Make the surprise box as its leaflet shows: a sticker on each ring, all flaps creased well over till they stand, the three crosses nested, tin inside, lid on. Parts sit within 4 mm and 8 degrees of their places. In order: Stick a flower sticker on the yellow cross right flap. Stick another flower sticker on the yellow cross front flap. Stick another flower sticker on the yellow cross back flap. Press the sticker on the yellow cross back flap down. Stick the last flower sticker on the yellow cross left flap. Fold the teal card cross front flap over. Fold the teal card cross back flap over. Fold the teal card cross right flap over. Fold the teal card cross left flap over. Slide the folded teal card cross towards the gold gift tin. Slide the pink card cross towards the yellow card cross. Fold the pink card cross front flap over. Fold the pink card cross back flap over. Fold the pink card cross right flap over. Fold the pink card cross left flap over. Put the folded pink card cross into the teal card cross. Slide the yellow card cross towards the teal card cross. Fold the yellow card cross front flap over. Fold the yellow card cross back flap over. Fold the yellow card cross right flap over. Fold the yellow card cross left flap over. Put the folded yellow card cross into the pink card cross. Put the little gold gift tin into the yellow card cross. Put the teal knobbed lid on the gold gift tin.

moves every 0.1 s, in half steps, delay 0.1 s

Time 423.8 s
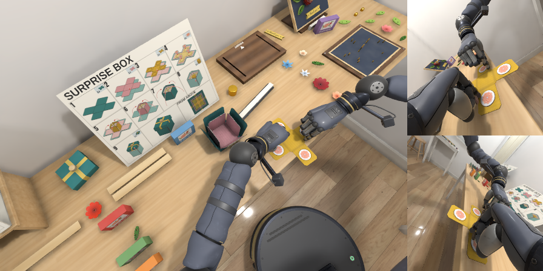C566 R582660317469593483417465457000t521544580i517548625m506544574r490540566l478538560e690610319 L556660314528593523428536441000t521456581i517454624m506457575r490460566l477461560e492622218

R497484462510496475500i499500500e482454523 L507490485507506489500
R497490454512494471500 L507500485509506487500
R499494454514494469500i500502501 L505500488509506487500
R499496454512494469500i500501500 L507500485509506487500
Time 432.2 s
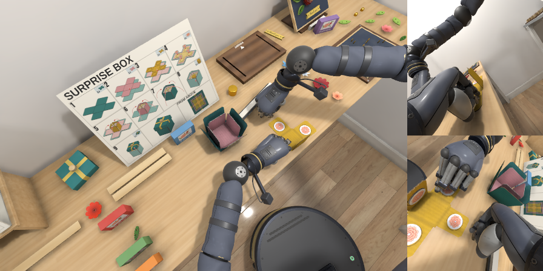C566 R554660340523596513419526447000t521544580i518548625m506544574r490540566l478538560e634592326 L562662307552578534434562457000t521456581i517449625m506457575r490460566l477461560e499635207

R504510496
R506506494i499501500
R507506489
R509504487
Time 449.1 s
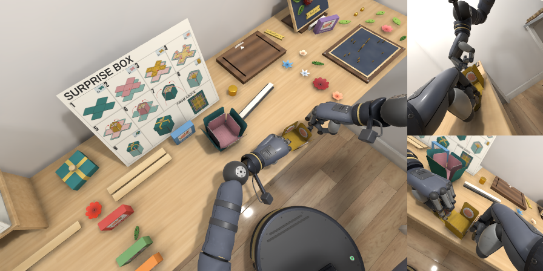C566 R580650318482598488431496572000t521544580i517550625m506544574r490540566l478538560e684594326 L562662307552578534434562457000t521456581i517449625m506457575r490460566l477461560e499635207

R475516486494506532500e515542485
R475522488492504527500i500498499e507538487 Li500500499
R477524490493502517500e495534490
R483522491495502508500e494526494
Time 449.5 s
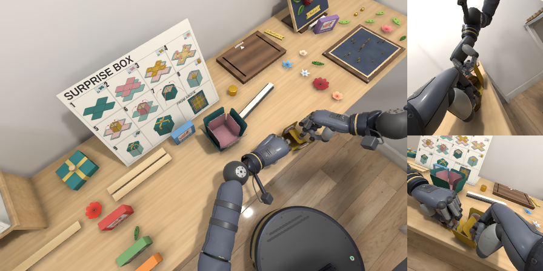C566 R574654315460590485436485575000t521544580i517546624m506544574r490540566l478538560e687603323 L562662307552578534434562457000t521456581i517449625m506457575r490460566l477461560e499635207

R502524502i500502501e506514494
R519528511i500502501
R523524514
R519518513
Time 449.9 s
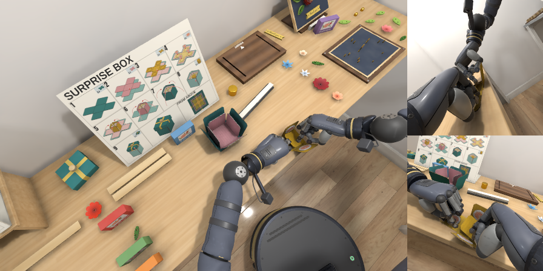C566 R575659315458589483437484576000t521544580i518547624m506544574r490540566l478538560e688607321 L562662307552578534434562457000t521456581i517449625m506457575r490460566l477461560e499635207

R513518509i499501500
R508520505
R506520504500500498500 L502506500i500500499
R504518504 L502498502
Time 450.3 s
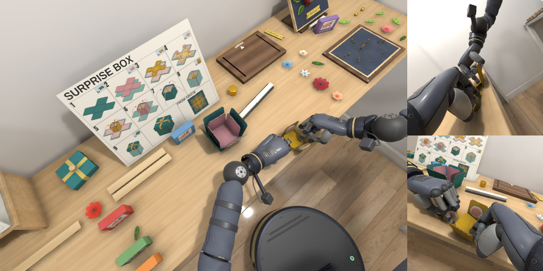C566 R577660316457589484437483575000t521544580i518546624m506544574r490540566l478538560e692607320 L562662307552578534434562457000t521456581i517449625m506457575r490460566l477461560e499635207

Ri500501501 L500486502
Ri499504501 L498476500498498502500
Ri499503501 L494480500489490509500i500499500
Ri499503501 L488490501479484516500i500499500e461444509
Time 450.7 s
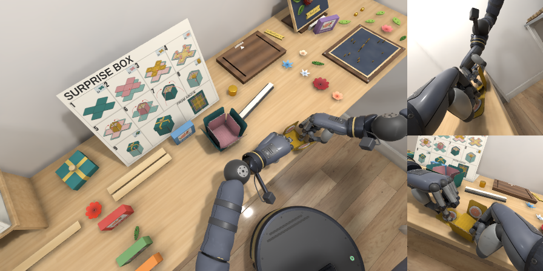C566 R577660317457589484436483575000t521544580i518545624m506544574r490540566l478538560e692607320 L562659306550580533434560455000t521456581i517452624m506457575r490460566l477461560e497633207

L484492501477480518500i500499500
Ri499503501 L486494501475480518500i500499500
L486496501473480518500i500499500
Ri499504501 L484496503473478518500i500499500
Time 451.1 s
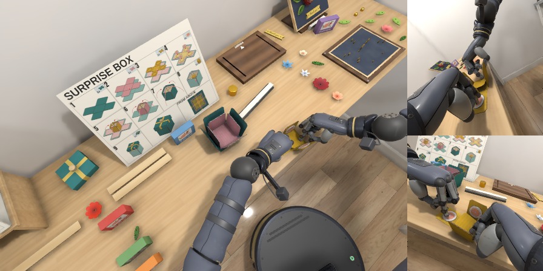C566 R577660317457589484436483575000t521544580i518546624m506544574r490540566l478538560e692607320 L558658306532592522435538434000t521456580i518454624m506457575r490460566l477461560e488618212

L486496503475478518500i500499500
L486496503475478520500
Ri499505502 L486496501475478520500i500499500
Ri499506502 L486496501475478518500
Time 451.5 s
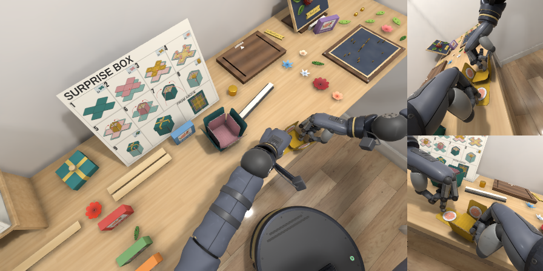C566 R577660317457589484436483575000t521544580i518546623m506544574r490540566l478538560e692607320 L555657305517598510443518420000t521456580i518455624m506457575r490460566l477461560e487614216

Ri499505502 L488496501475478516500
Ri499504501 L488496499479474514500i500499500
L490498499483470509500
L492498497486466505500
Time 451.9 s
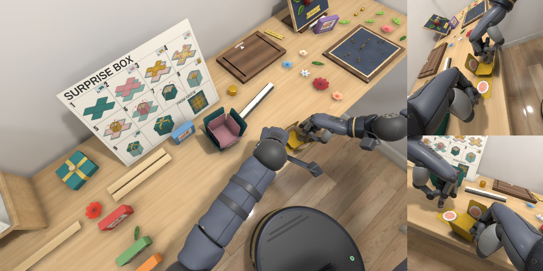C566 R577660317457589484436483575000t521544580i518546624m506544574r490540566l478538560e692607320 L551656304506600495458498409000t521456580i518455624m506457575r490460566l477461560e488612222

Ri499506502 L494498496488464503500
L494498496486466503500
L494498494486466505500
L494498494488464505500
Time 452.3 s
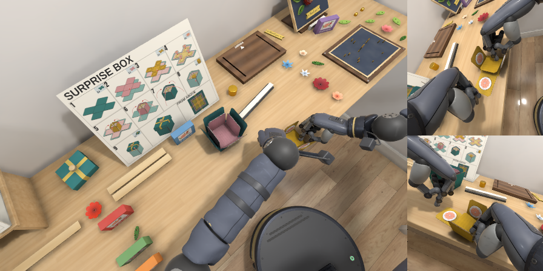C566 R577660317457589484436483575000t521544580i518547624m506544574r490540566l478538560e692607320 L550656303505599487484488402000t521456580i518455624m506457575r490460566l477461560e489612225

Ri499505502 L494498494488464505500
Ri499504501 L494498496486466505500e508494523
Ri499503501 L494498496486466503500
Ri499502501 L494502494488468503500
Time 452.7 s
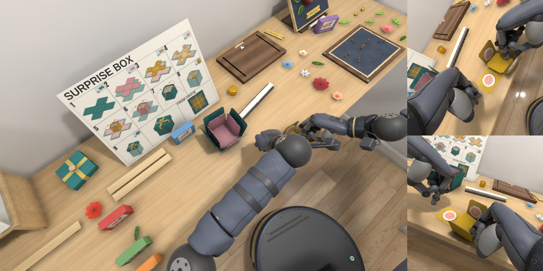C566 R577660317457589484436483575000t521544580i518547624m506544574r490540566l478538560e692607320 L549655301507598479511478403000t521456580i518455624m506457575r490460566l477461560e491612229

L494516496492480503500
Ri500501500 L496532498
R502518500i499502500 L498534500
Ri500501500 L500526502
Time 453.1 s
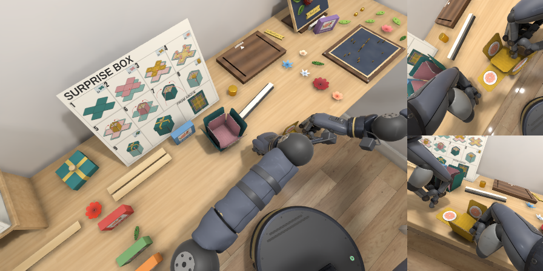C566 R577660317457589484436483575000t521544580i518546624m506544574r490540566l478538560e692607320 L548659300508597475524474406000t521456580i518455624m506457575r490460566l477461560e493613231

L504514504
L506506506
L509502507
Ri500499500 L511502507i499497501
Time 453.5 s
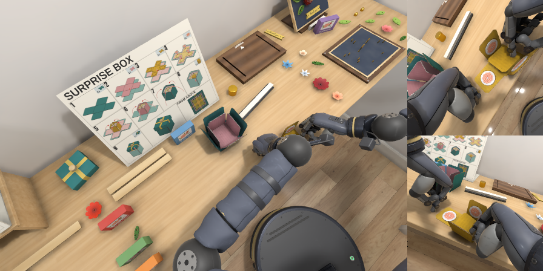C566 R577660317457589484437483575000t521544580i518546623m506544574r490540566l478538560e692607320 L549662301508597475523474406000t521456580i518455623m506457575r490460566l477461560e494615232

L515502509i499496501
Ri500497499 L515502509i499497501
Ri500496498 L511502507
L508500505i499497501
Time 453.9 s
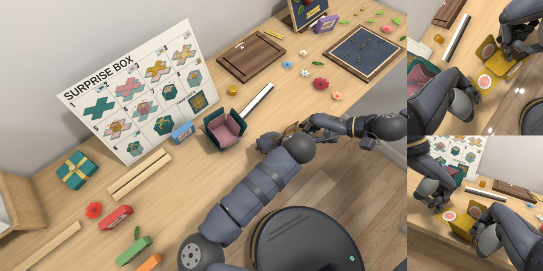C566 R577660317457589484437483575000t521544580i518545623m506544574r490540566l478538560e692607320 L551661302508597475524474406000t521456580i518455624m506457575r490460566l477461560e495615234

L508494505i499496501
L508490505i499496501
L504486504i499496501
Ri499505503 L506484504
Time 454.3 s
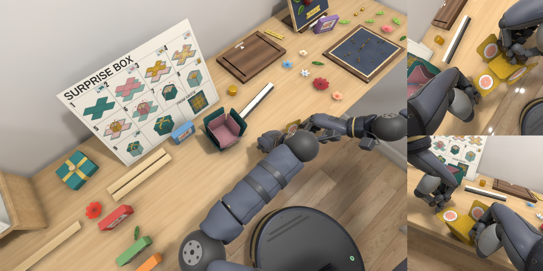C566 R577661317458589484437484576000t521544580i519537619m506544574r490540566l478538560e692607320 L552660302508597475524474406000t521456580i517454624m506457575r490460566l477461560e496615235

Ri499506503 L508480505i499495502
L511476507
Ri499505503 L517474509
Ri498507503 L517476511i499496501e505486520
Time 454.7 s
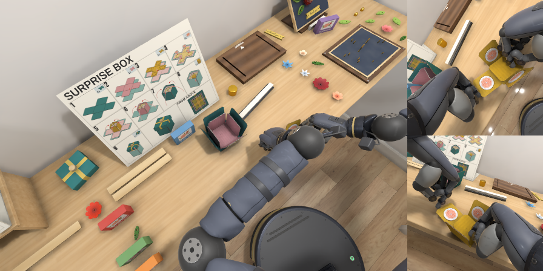C566 R577661317458589484437484576000t521543580i519537619m506544574r490540566l478538560e692607320 L553655303508597475524474406000t521456581i517453624m506457575r490460566l477461560e496614237

Ri498507503 L502486502i499495501
Ri498509503 L483500491i499495502
Ri498508502 L471518486i499493502
Ri498509503 L473532488i500502500
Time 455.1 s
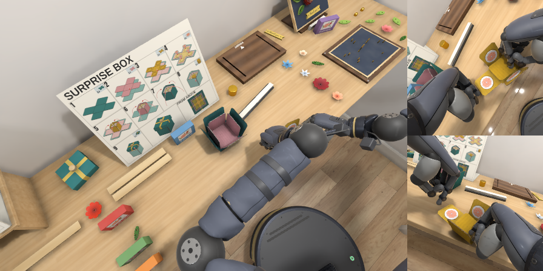C566 R578661317458589484436484575000t520542581i518541622m506544574r490540566l478538560e692607320 L552653302508597476523474406000t521456581i516448626m506457575r490460566l477461560e495612237

Ri498510503 L483536493i501504499
Ri498510503 L494530500
Ri497511503 L500518502i500503499
Ri497512503
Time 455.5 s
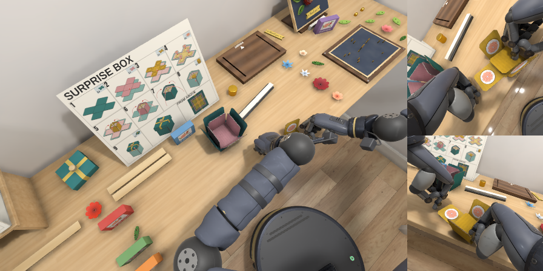C566 R578661317458589484436484575000t520542581i518541622m506544574r490540566l478538560e692607320 L550660301508597475523474406000t521456581i517451625m506457575r490460566l477461560e494614232

Ri497513504 L498502502i500501500
hold
Ri497514504
hold
Ri497515504 L496502504
hold
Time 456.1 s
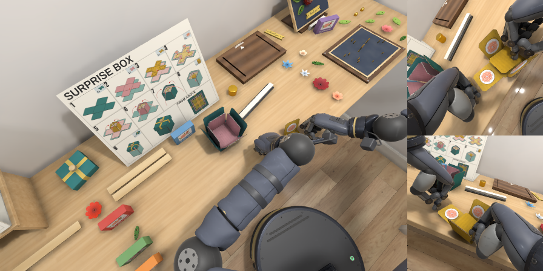C566 R578661316458589484436484575000t520542581i518542622m506544574r490540566l478538560e692607320 L550660301508597475523474406000t521456581i517453624m506457575r490460566l477461560e494615232

Ri496516504
Ri496517505 L498502502
Ri496518505
Ri497513503
